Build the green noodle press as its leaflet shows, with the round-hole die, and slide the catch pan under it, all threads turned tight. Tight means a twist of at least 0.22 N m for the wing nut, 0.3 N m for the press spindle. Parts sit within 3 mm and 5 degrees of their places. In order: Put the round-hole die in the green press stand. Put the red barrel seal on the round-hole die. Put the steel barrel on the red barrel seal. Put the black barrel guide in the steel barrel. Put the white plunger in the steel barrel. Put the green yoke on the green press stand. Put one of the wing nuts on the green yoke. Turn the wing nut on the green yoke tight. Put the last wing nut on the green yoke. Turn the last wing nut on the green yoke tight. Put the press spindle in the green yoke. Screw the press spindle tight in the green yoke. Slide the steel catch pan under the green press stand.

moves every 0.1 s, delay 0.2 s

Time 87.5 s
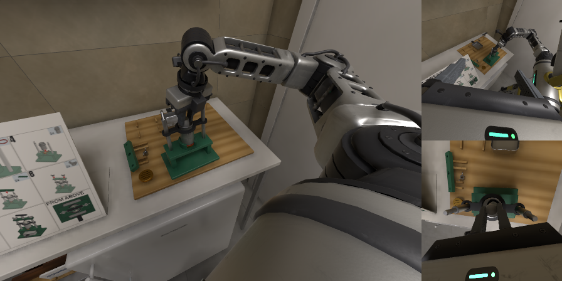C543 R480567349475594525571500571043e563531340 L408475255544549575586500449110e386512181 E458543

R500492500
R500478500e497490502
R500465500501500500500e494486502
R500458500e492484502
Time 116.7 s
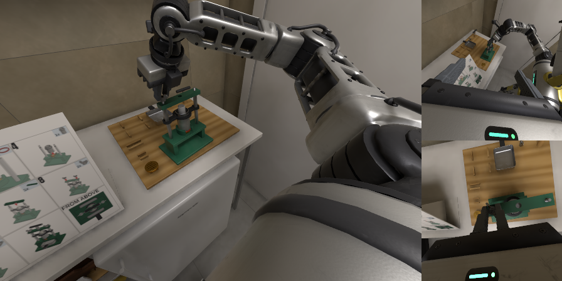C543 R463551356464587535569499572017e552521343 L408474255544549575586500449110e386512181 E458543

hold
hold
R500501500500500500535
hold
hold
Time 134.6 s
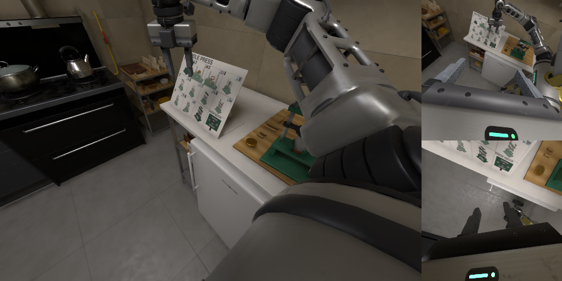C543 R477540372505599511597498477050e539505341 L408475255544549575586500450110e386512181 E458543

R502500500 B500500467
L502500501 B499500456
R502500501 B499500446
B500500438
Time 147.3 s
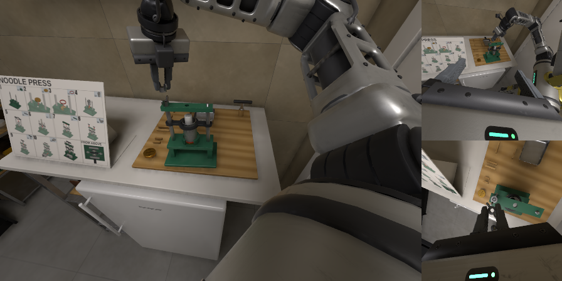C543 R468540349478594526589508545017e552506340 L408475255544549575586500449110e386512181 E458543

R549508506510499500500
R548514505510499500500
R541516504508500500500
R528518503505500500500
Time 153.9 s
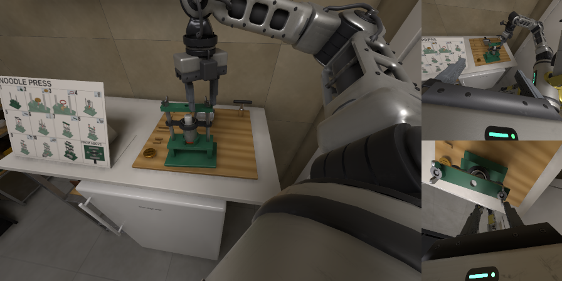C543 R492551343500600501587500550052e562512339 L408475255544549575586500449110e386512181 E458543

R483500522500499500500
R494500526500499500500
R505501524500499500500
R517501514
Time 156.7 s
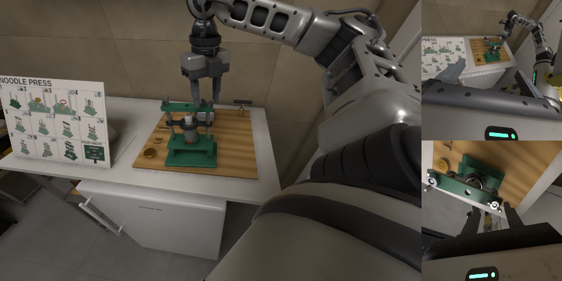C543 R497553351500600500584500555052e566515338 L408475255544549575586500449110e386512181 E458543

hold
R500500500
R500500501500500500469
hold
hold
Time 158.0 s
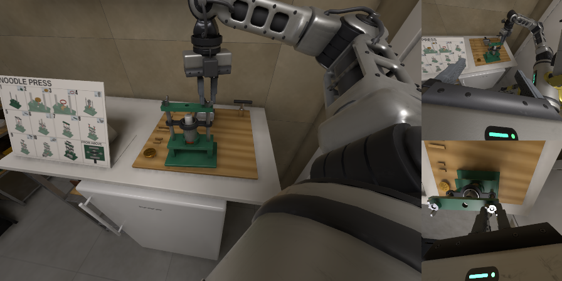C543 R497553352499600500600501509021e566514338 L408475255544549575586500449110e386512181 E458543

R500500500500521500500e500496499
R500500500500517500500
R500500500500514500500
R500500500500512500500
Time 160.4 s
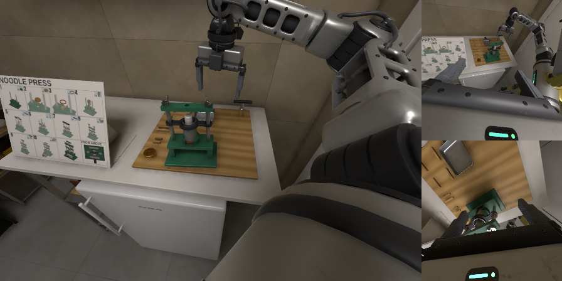C543 R508554370497599515594507467110e575518334 L408475255544549575586500449110e386512181 E458543

R527519543510493500500
R528520542504493498500
R528521542500494495500e496498502
R528521541499494494500e491498506
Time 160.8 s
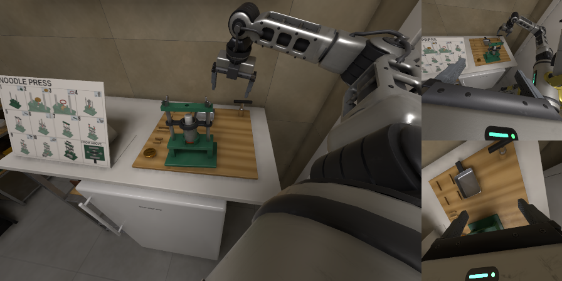C543 R520562389495595530597513478110e581523332 L408475255544549575586500449110e386512181 E458543

R527521541501495494500e489501507
R526523540503496494500e488502507
R523523537504497496500e488502507
R518522532503497498500
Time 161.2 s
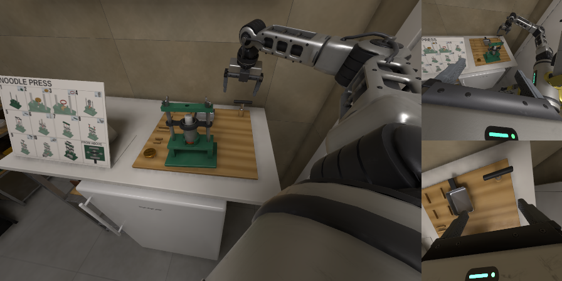C543 R532572406500595530599504486110e576523334 L408475255544549575586500449110e386512181 E458543

R511521522503498499500
R504519513
R500512506
hold
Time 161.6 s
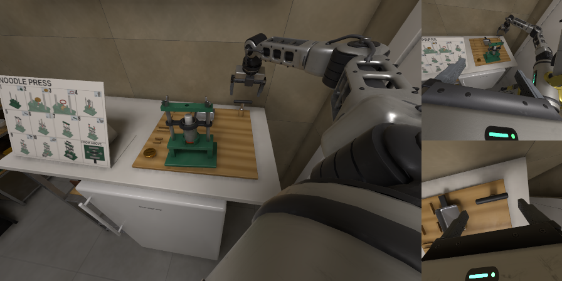C543 R539581418502594534599502489110e572524337 L408475255544549575586500449110e386512181 E458543

hold
R500500500
R500501501
R500507502
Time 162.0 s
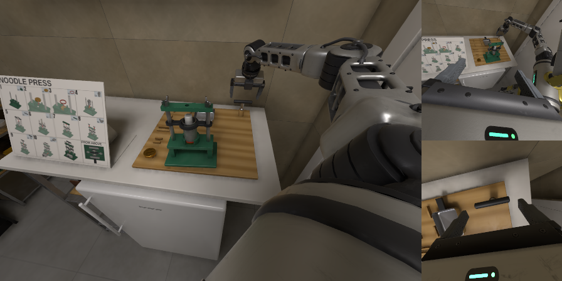C543 R538583419502594534599502489110e571524337 L408475255544549575586500449110e386512181 E458543

R500514504500500499500
R500518506
R500518507
R500515506
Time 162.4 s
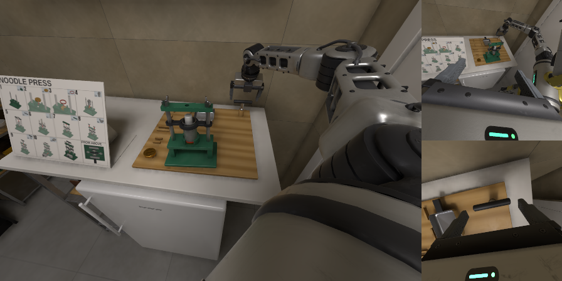C543 R539588421503594534599501489110e569526338 L408475255544549575586500449110e386512181 E458543

R500511504
R500506502
hold
hold
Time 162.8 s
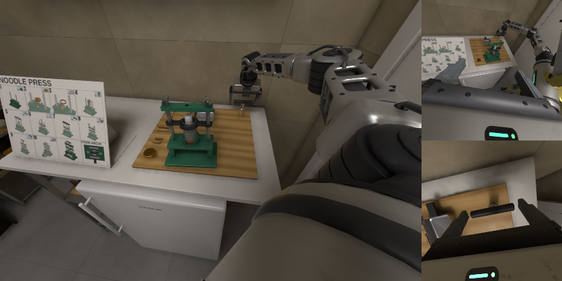C543 R539593422503594534599501489110e567527339 L408475255544549575586500449110e386512181 E458543

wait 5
R501500500500500500460
R501500500500500500460
R500500500500500500460
R500500499500500500490
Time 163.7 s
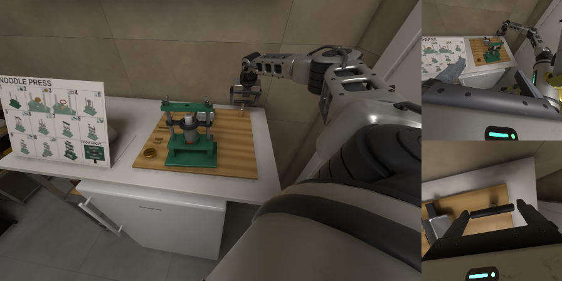C543 R539593422503594534599501489089e567527339 L408475255544549575586500449110e386512181 E458543

R500492499500500500490
R500477500500500500490
R495465495
R486461485
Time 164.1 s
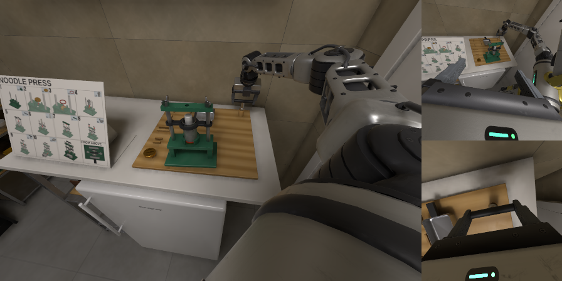C543 R539588422503594534599501489089e568526339 L408475255544549575586500449110e386512181 E458543

R477464476500498500500
R471468471500495500500
R468472467500492500500
R467473466500488500500e507492496
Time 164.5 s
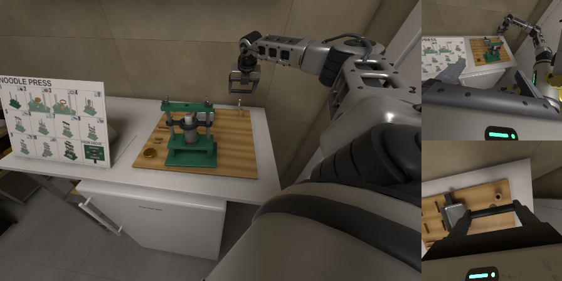C543 R530573413502594535600501493089e572522336 L408475255544549575586500449110e386512181 E458543

R467474466499484500500e504491497
R466475465499481500500
R466475464500479500500
R467474463500477500500
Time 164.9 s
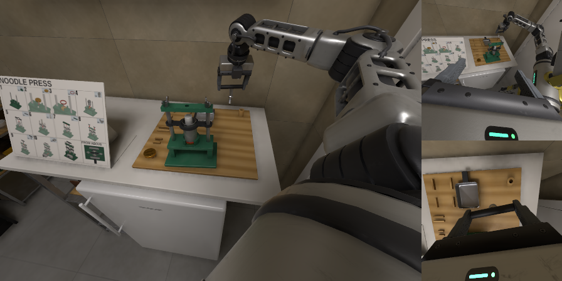C543 R516562399494594534599501514089e575519335 L408475255544549575586500449110e386512181 E458543

R468474463499476499500
R468474462499476500500
R468475462500479500500
R470475461500482500500e491487502
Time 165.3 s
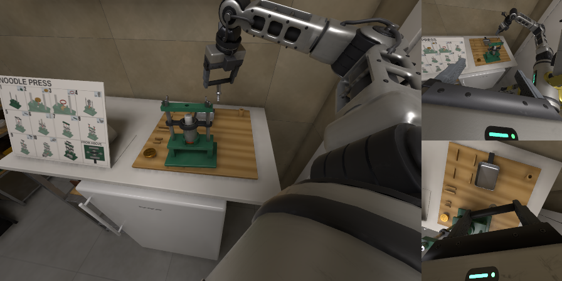C543 R503551383484594531588500547089e574517335 L408475255544549575586500449110e386512181 E458543

R471475461500486500500
R472475461500489500500
R473478463499492500500
R476482466
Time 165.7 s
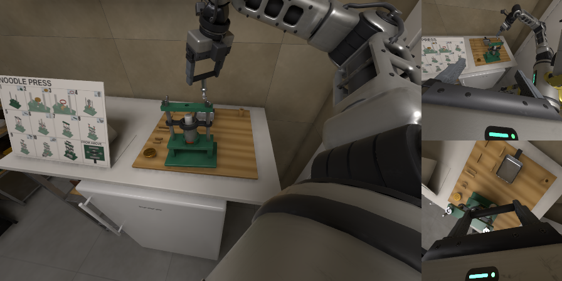C543 R490540366477594527576499565089e569511336 L408475255544549575586500449110e386512181 E458543

R481490472
R487500481
R493506490500500500500
R497505497
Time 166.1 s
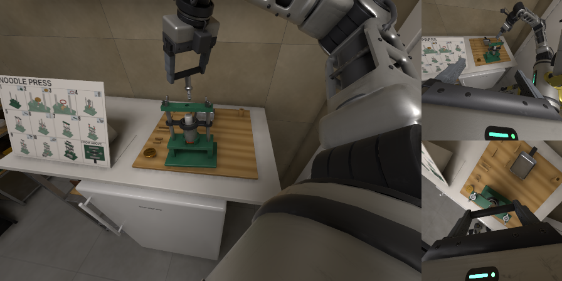C543 R482536354477594526574500568089e563507337 L408475255544549575586500449110e386512181 E458543

hold
hold
hold
hold
R500500501
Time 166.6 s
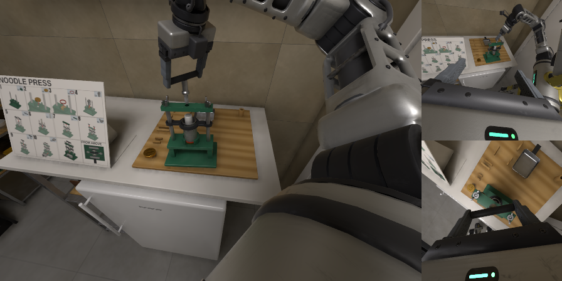C543 R481537353477594526574500568089e563507337 L408475255544549575586500449110e386512181 E458543

R500501501
R500502500
R500503500
R500504500
R500505500
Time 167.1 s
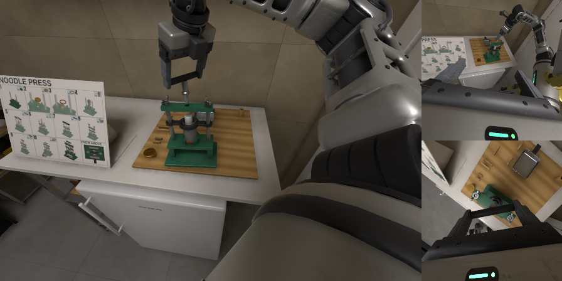C543 R481538353477594526574500568089e563508338 L408475255544549575586500449110e386512181 E458543

R500505500
R500505500
R500506500
R500506500e503499499
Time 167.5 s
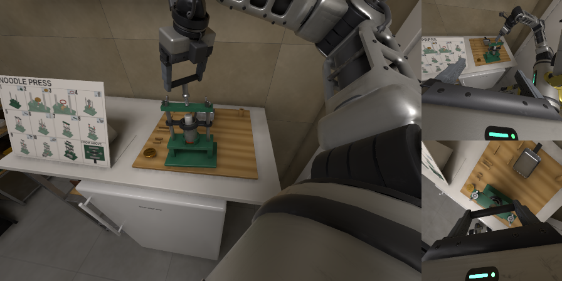C543 R481540353477594526574500568089e563509338 L408475255544549575586500449110e386512181 E458543

R500506500
R500503500
hold
R500500500
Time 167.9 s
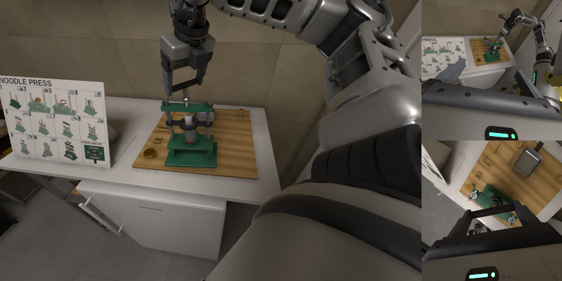C543 R481543353476594525574500568089e564509338 L408475255544549575586500449110e386512181 E458543

hold
hold
R500500500500500500521
hold
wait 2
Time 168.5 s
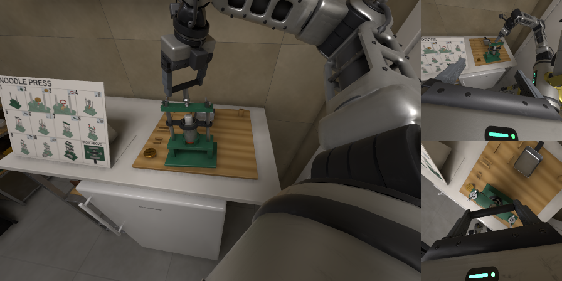C543 R481543353477594525574500568110e564509338 L408475255544549575586500449110e386512181 E458543

R501500499498500498500
R502500498493500494500
R503500495489500490500
R504499492488499489500
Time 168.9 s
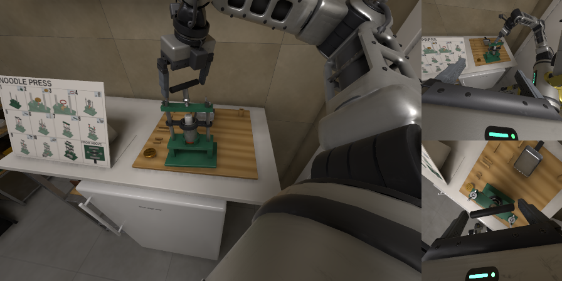C543 R481543353479595523574500568110e562508338 L408475255544549575586500449110e386512181 E458543

R506499489489500489500
R508499487489500489500
R504499480491500492500
R495499471495500496500
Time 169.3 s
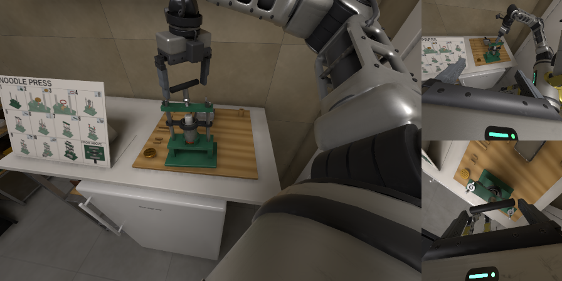C543 R484543349494600506574500568110e556506339 L408475255544549575586500449110e386512181 E458543

R486500468
R477500472e479490500
R468500481500501500500e470488499
R460500492500503500500e462489499
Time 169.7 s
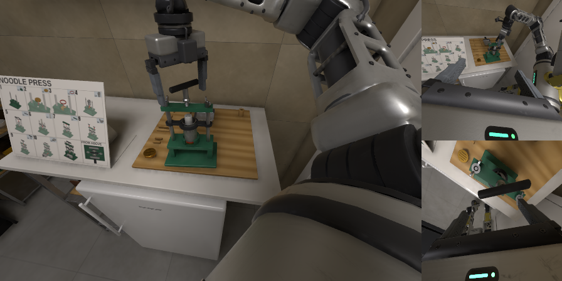C543 R480542338500600500574500568110e549503339 L408475255544549575586500449110e386512181 E458543

R459501507500504500500
R466501525500504500500
R482501538500504501500
R502501543500504501500
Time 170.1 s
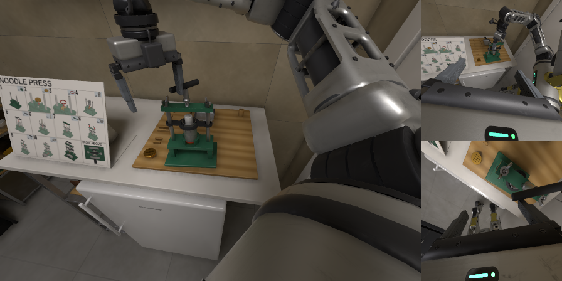C543 R465543337501600500576499564110e534500339 L408475255544549575586500449110e386512181 E458543

R521501535501504501500
R536501519501504500500
R539501499501504500500
R533501479500504500500
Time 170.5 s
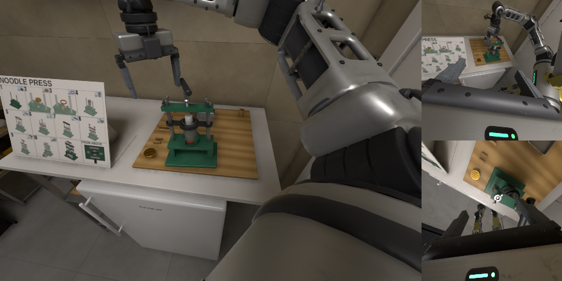C543 R467543352500600500580500559109e539503340 L408475255544549575586500449110e386512181 E458543

R516501466500504500500
R496500461500505500500e499492497
R476500469500505500500
R462501485499504499500
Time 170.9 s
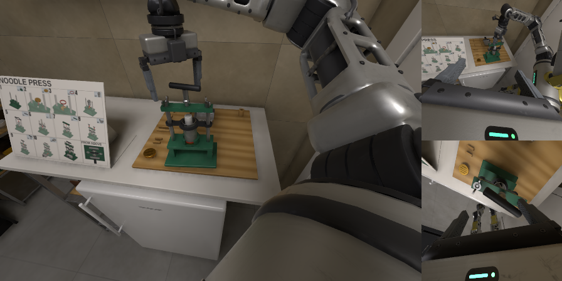C543 R477543343499600501584500554110e547503339 L408475255544549575586500449110e386512181 E458543

R458501505499504500500
R464501525500504500500
R482500538500504500500
R503501542500504501500
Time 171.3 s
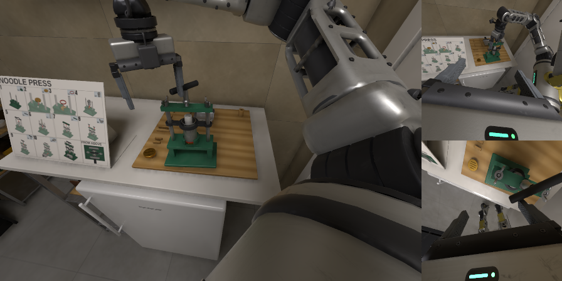C543 R463544339500600500588500548110e532500339 L408475255544549575586500449110e386512181 E458543

R522501535501504501500
R536501520501504500500
R539501500501504500500
R534501479500504500500e537499498
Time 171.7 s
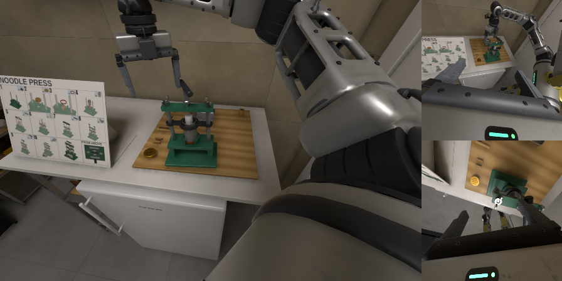C543 R466544354500600500591500542109e537503340 L408475255544549575586500449110e386512181 E458543

R517501466500504500500e522496497
R496500461500505499500
R476500469500505499500
R462501485500504500500
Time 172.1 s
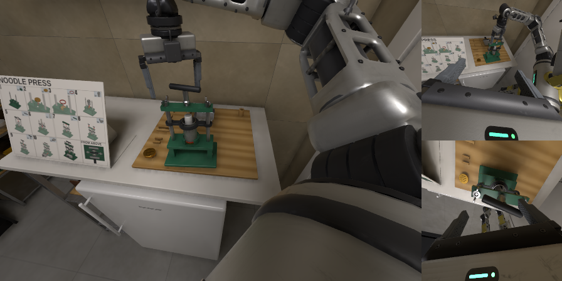C543 R476544345499600501593501537110e546502339 L408475255544549575586500449110e386512181 E458543

R459501505499504501500
R465501525499504500500
R482501538500504500500
R503501543500504501500
